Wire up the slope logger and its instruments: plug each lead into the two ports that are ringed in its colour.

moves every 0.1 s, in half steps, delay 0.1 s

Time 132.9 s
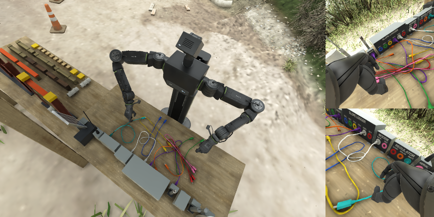C558 R468779395534594498471509405015t514520590i514559592m505537562r492533555l482533549e433702479 L582753331480597516562500578016t514480590i514441591m505464562r491466556l482467550e667702384

R533506526492448501500e501506514
R533506523492448501500e500506506
R533504523490448499500e500506506
R533506523491450498500e500504500
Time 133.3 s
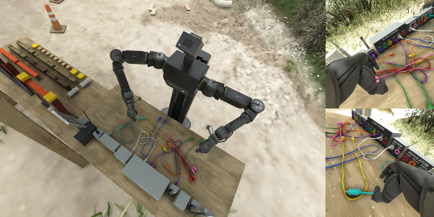C558 R473780399534594504499504400015t514520590i514559592m505537562r492533555l482533549e433702481 L582754331480597516562500578016t514480590i514441591m505464562r491466556l482467550e667702384

R531504522493454499500
R527504518493462499500
R521502516496470499500
R516502512496478499500
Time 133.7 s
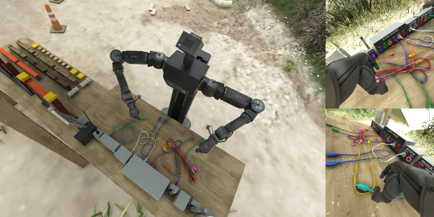C558 R477781402533594508521501402015t514520590i514559592m505537562r492533555l482533549e433703481 L582753331480597516562500578016t514480590i514441591m505464562r491466556l482467550e667702384

R509500508498486499500
R506500505
hold
hold
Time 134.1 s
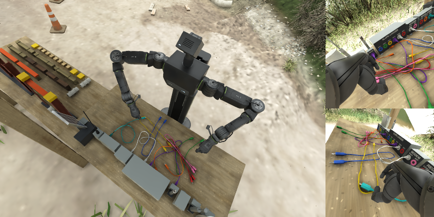C558 R478781402533594509527500404015t514520590i514559592m505537562r492533555l482533549e433704481 L582753331480597516562500578016t514480590i514441591m505464562r491466556l482467550e667702384

hold
R507508504500498500500
R515518507500496500500
R528538511500494500500
R534554513500492500500
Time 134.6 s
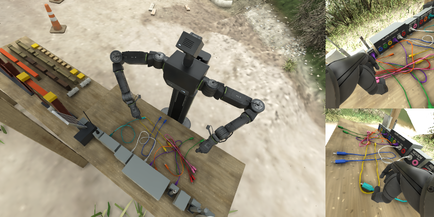C558 R480784403533594510528500404015t514520590i514559592m505537562r492533555l482533549e433705479 L582753331480597516562500578016t514480590i514441591m505464562r491466556l482467550e667702384

R528558511
R518550507e503530481
R507540504e502526491
R503534503
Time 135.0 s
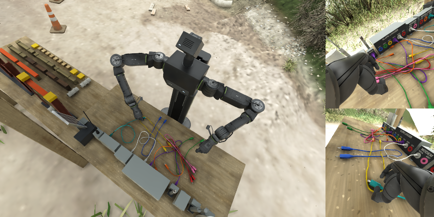C558 R483792404533594511531500405015t514520590i514559592m505537562r492533555l482533549e434709476 L582754331480597516562500578016t514480590i514441591m505464562r491466556l482467550e667702384

R500528503
R500522503
hold
R500506500
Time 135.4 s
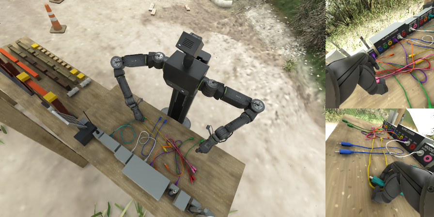C558 R483796404533594511531500405015t514520590i514559592m505537562r492533555l482533549e434712475 L582753331480597516562500578016t514480590i514441591m505464562r491466556l482467550e667702384

hold
Rt500502501i500497500
Rt500504501i500495500
Ri501495500
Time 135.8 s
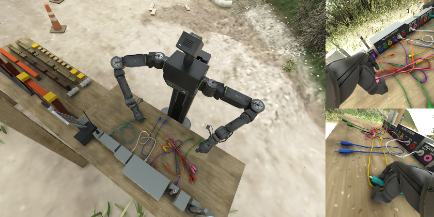C558 R483796404533594511531500405013t515521590i514556592m505537562r492533555l482533549e434712475 L582753331480597516562500578016t514480590i514441591m505464562r491466556l482467550e667702384

R502502501t499499500i500495500
Ri501495500
Ri500495500
Ri501495500
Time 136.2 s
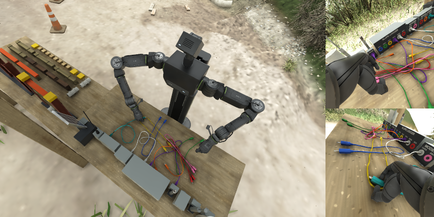C558 R483796404533594511531500405010t515521590i515551592m505537562r492533555l482533549e434712475 L582754331480597516562500578016t514480590i514441591m505464562r491466556l482467550e667702384

Rt499499501i500495500
Rt499501500i500497498
Rt500510498i502491494m500500499r500501499l501500499
Rt501519493i504484488m500500497r500500498l501500498
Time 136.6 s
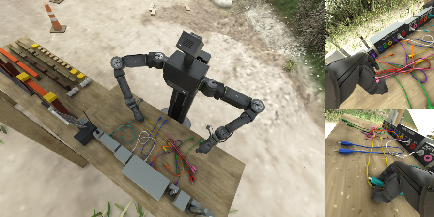C558 R483796404533594511531500405007t515522590i516547591m505536562r492534555l482533549e434712475 L582753331480597516562500578016t514480590i514441591m505464562r491466556l482467550e667702384

Rt502524488i504480484r500500497
Rt502523488i504480485m500500497l500500498
Ri505479485m500500497r500500498l500500498
Rt503523487r500500498
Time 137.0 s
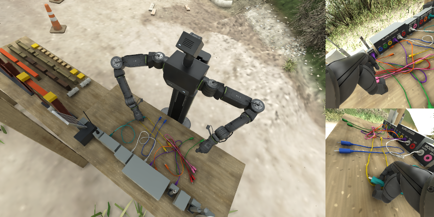C558 R483796404533594511531500405004t515525590i516547591m505537558r492534552l482533547e434712475 L582753331480597516562500578016t514480590i514441591m505464562r491466556l482467550e667702384

Ri505478483m500500497r500500498l500500498
hold
Rt503523486i506476482m500500498r500500498l500501498
Rm500500498
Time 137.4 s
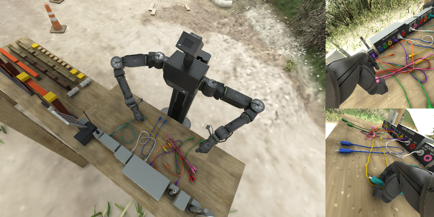C558 R483796404533594511531500405004t516526590i515547592m505537555r492534550l482533545e434712475 L582753331480597516562500578016t514480590i514441591m505464562r491466556l482467550e667702384

hold
Rt502523485i506475480m500501498r499501499l500501499
hold
hold
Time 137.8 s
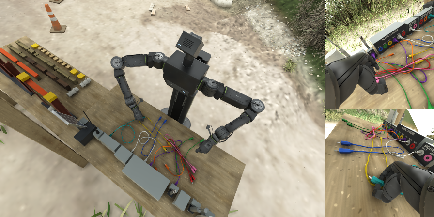C558 R483796404533594511531500405004t516526590i515548592m505537553r492534548l482535543e434712475 L582753331480597516562500578016t514480590i514441591m505464562r491466556l482467550e667702384

R502494501
R502484501r500501499
R502470501
R502454501
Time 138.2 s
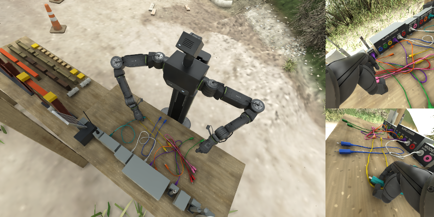C558 R483795404533594511531500405004t515527590i515548593m505538552r491535547l482535543e434711476 L582754331480597516562500578016t514480590i514441591m505464562r491466556l482467550e667702384

R500444503
R502440504
R500446503
R502456501
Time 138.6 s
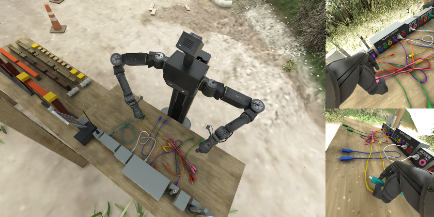C558 R483786404533594511531500405004t515527590i515548593m505538552r491535547l482535543e434707479 L582753331480597516562500578016t514480590i514441591m505464562r491466556l482467550e667702384

R502470501
hold
hold
hold
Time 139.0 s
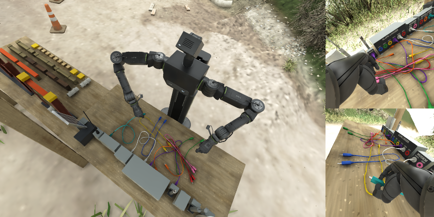C558 R484782404533594511531500405004t515527590i515548593m505538552r491535547l482535543e434706481 L582753331480597516562500578016t514480590i514441591m505464562r491466556l482467550e667702384

hold
R493492499500508500500
R483484498503516500500
R471474496504530501500
R464466495504540501500
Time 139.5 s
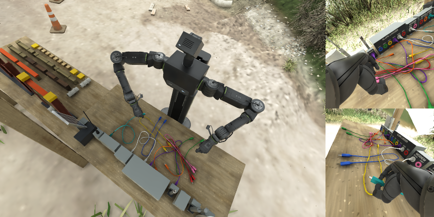C558 R482781404533594510526501404004t515527590i515548593m505538552r491535547l482535543e434705482 L582753331480597516562500578016t514480590i514441591m505464562r491466556l482467550e667702384

R457462495507546501500e502482534
R453462493507550501500e504484532
R450464494507550501500
R446470493507550501500
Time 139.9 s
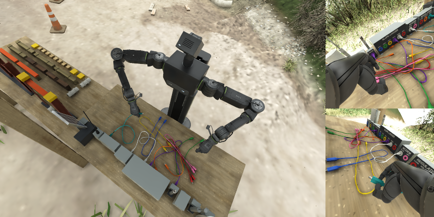C558 R476775403535594505502505400004t515527590i515548593m505538552r491535547l482535543e434703488 L582753331480597516562500578016t514480590i514441591m505464562r491466556l482467550e667702384

R443478493508550499500
R443484493507550498500
R441492494507550498500
R440496493507552498500
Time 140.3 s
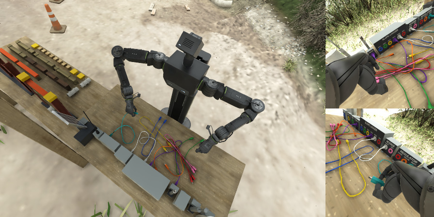C558 R467772401536593499475509404004t515527590i515548593m505538552r491535547l482535543e435702491 L582753331480597516562500578016t514480590i514441591m505464562r491466556l482467550e667702384

R439502494507552498500
R439504494507550498500
R439506494507550498500
R439504494505550497500
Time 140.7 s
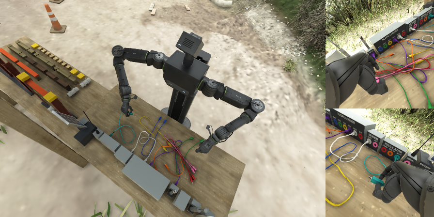C558 R457772399536593493450513415004t515527590i515548593m505538552r491535547l482535543e435703491 L582753331480597516562500578016t514480590i514441591m505464562r491466556l482467550e667702384

R439504494505550497500
R440504496505550497500
R440504496507550495500e496496483
R441506494505550494500
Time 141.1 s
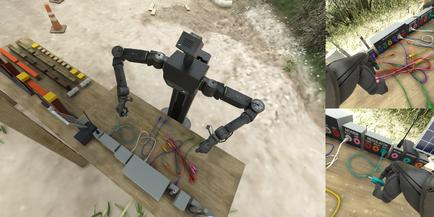C558 R447773398535593487429517432004t515527590i515548593m505538552r491535547l482535543e435703490 L582753331480597516562500578016t514480590i514441591m505464562r491466556l482467550e667702384

R440504493505550494500
R441506494504550495500
R441504494504550495500
R440504496502552494500
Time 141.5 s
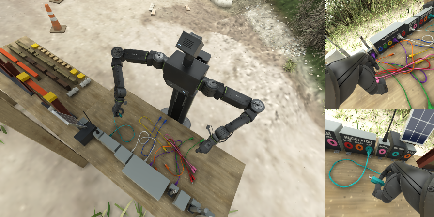C558 R438774396534592480414522454004t515527590i515548593m505538552r491535547l482535543e434703487 L582753331480597516562500578016t514480590i514441591m505464562r491466556l482467550e667702384

R440504496502552494500
R439504494502550494500
R440506493501550493500
R440506493501550493500
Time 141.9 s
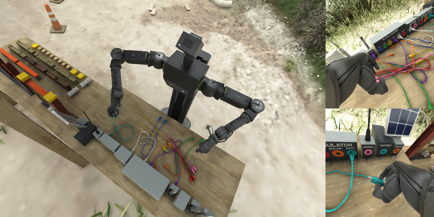C558 R428775395531591472406526480004t515527590i515548593m505538552r491535547l482535543e434704483 L582753331480597516562500578016t514480590i514441591m505464562r491466556l482467550e667702384

R441504494501550493500e496498468
R441504494501550493500
R441504494501550493500
R440506493498550493500
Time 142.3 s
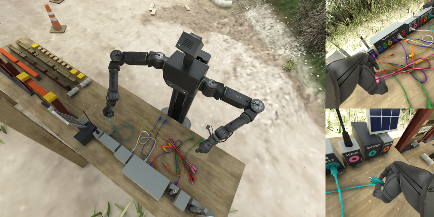C558 R418776393526590465405530506004t515527590i515548593m505538552r491535547l482535543e433704478 L582754331480597516562500578016t514480590i514441591m505464562r491466556l482467550e668703385

R441510491498550493500
R444514491498550493500
R447522488498552493500
R455528485497550495500
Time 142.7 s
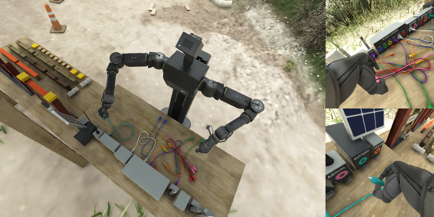C558 R410777392521589459410534528004t515527590i515548593m505538552r491535547l482535543e433705474 L582753331480597516562500578016t514480590i514441591m505464562r491466556l482467550e668703385

R465534483498542496500
R475538481498534496500
R480536480
R484534481
